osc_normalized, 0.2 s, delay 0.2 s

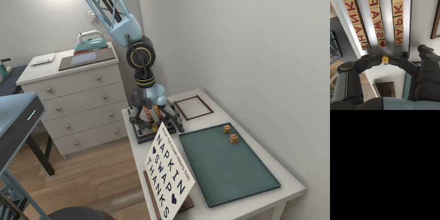R 542 179 39, -1 1 -100, 100 1 -1, 15, tips 0 -19 157, 30 95 176, 0 18 159, -30 94 176. Base. Camera 583 -400 502, 1 82 -57, 99 -9 -12

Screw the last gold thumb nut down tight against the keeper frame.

[-0.003, 0.001, 0.001, 0.004, -0.028, 0.176, 0.80, 0.000, -0.011, 0.006, 0.000, 0.000, 0.000, 0.000, 0.020, 0.006, 0.000, 0.000, 0.000, 0.000, 0.000, 0.000]
